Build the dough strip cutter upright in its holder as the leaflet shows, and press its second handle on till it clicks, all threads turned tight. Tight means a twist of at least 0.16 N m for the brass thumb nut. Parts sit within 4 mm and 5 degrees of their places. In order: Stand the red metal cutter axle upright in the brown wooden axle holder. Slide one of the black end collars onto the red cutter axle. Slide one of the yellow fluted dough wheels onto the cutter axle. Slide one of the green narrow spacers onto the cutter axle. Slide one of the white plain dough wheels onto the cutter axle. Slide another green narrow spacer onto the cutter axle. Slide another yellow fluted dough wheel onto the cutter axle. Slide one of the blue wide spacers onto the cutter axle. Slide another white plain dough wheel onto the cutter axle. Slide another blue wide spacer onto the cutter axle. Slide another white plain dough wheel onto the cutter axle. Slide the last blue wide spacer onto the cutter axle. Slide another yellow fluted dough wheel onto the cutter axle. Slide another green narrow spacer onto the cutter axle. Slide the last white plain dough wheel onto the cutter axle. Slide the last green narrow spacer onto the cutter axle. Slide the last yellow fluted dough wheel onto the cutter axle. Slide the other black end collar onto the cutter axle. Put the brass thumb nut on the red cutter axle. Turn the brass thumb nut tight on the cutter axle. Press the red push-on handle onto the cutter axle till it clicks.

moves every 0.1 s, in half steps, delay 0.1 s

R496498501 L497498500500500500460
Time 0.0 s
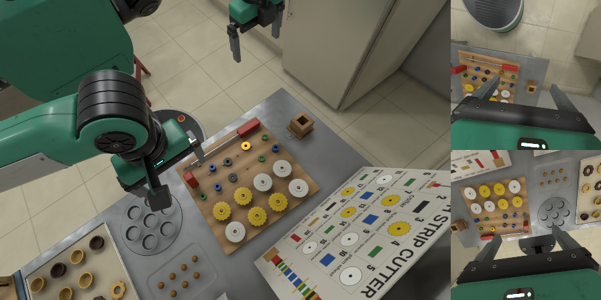C564 R468604286500600500419500441110e377561267 L511605371501600500581500558110e518567462

R490498497 L494504499502504499460
R483498490 L491512494504512499460
R470498482 L485522486509522499462
R455500471 L481534479510532498500
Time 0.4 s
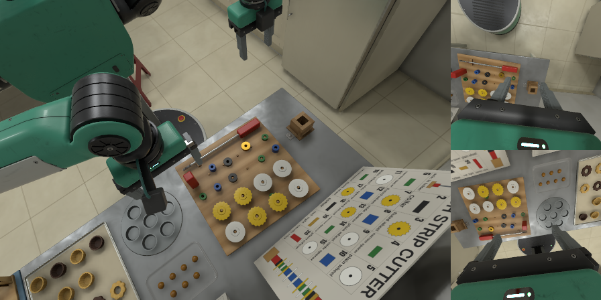C564 R466604285500600500419500441110e375561266 L510607370501600502585498553054e518566460

R444500461 L478542476512538496500
R436498457 L477546474515540497500
R433496454 L476548473515542497500e510470434
R432498452 L476550473515544497500
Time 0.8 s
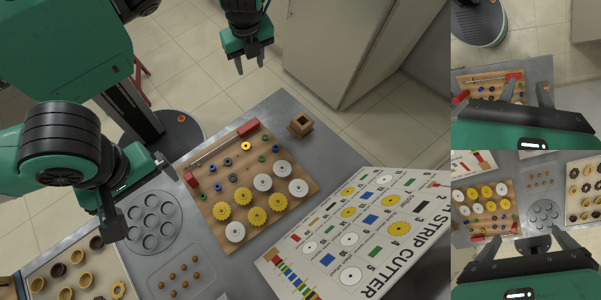C564 R453604276500600500419500441110e364562260 L506617365505599512596492525044e520562450

R436498457 L476548473515544497500
R441498461 L478550472515544497500
R455498471 L479548473515544497500
R469498480 L479548473515544497500e501488418
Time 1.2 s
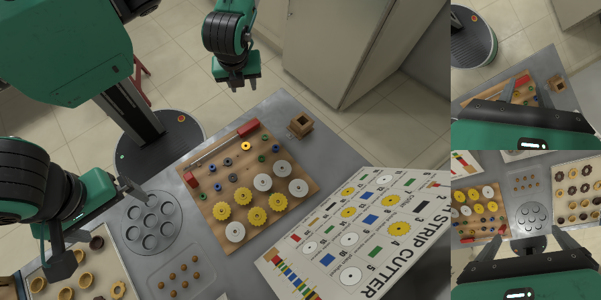C564 R440604266500600500419500441110e350564255 L501629358514597521599488491044e522557434

R481498491 L478548472515544497500
R490498497 L478548472515542497500
L479550471515542497500e500518417
L479548471515542497500e503532424
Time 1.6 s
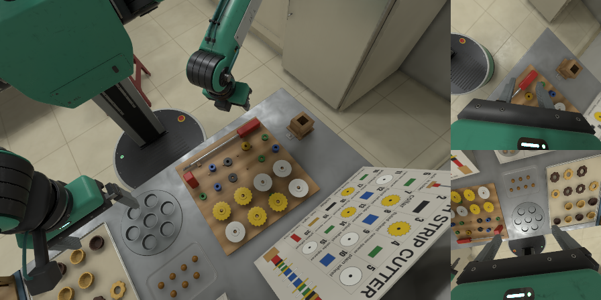C564 R437604264500600500419500441110e346565254 L497640352524593527590489457044e522556416

L479548471515544497500e499530425
L479548471513544498500
L483546475513540498500
L488542484512536496500
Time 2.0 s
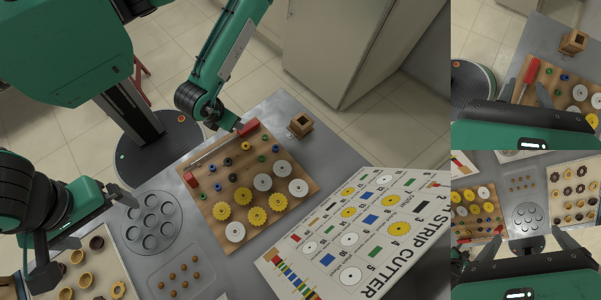C564 R437604264500600500419500441110e346565254 L493651345535589528570495429044e522562399

L495532489510530498500
L499520496506520498500
L500510500502510499500
L500504503
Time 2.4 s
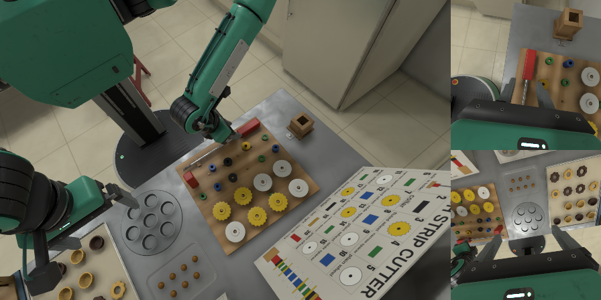C564 R437604264500600500419500441110e346565254 L493657343542586527555499417044e520565390

L498502501
L498500501
hold
hold
hold
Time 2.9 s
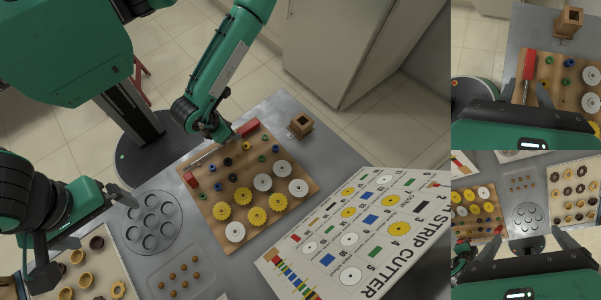C564 R437604264500600500419500441110e346565254 L493658343543586527555499416044e520565390

hold
R497496502
L497496502
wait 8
L511506505500500500496
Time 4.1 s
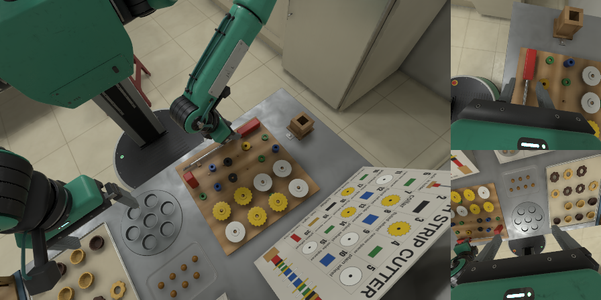C564 R437603265500600500419500441110e346565254 L493658343543586527555499416044e520565390

L523516508500498500500e510522515
L528528512e517542525
Re501496502 L526536516e515542518
L518530515500500497500
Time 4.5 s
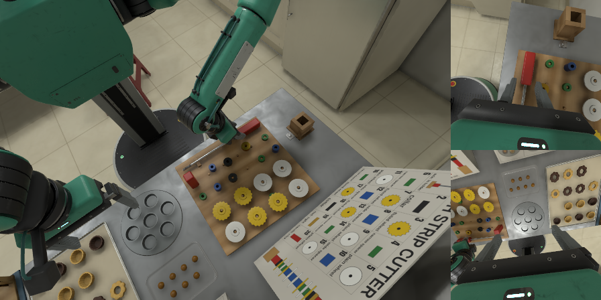C564 R437604265500600500419500441110e346565254 L497661344542586527556499417040e522570394

L509518509
L502510503
L501502502
hold
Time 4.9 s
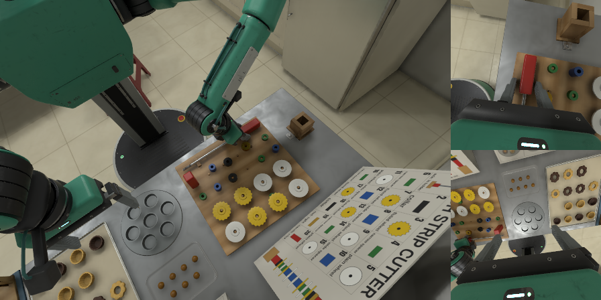C564 R437603265500600500419500441110e345564254 L500667346543586527556499417040e523573395

L498498501500500500460
hold
hold
hold
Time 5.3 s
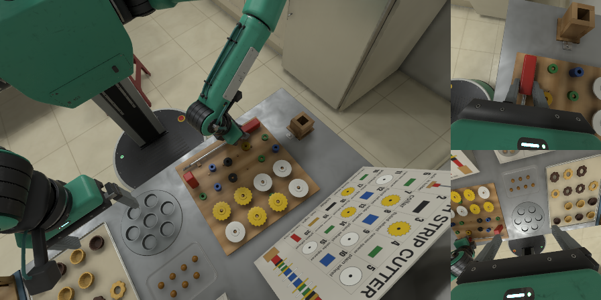C564 R437603265500600500419500441110e345564254 L500667346543586528556499417026e523574395

hold
hold
L498478501498500504500
L500458500494500509500
L509444499485500520500
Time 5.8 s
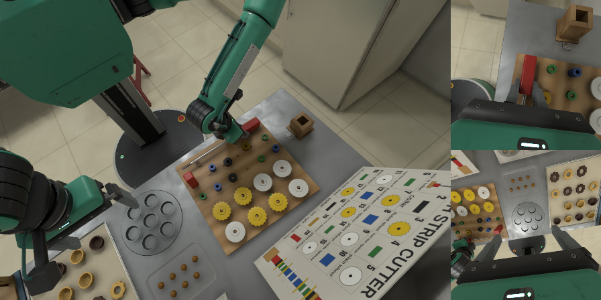C564 R437604264500600500419500441110e345564254 L500664346541587526556499417026e524573396

L517442500477498531500
L532448500472498537500
L543462502472500540500
L551470503472500540500
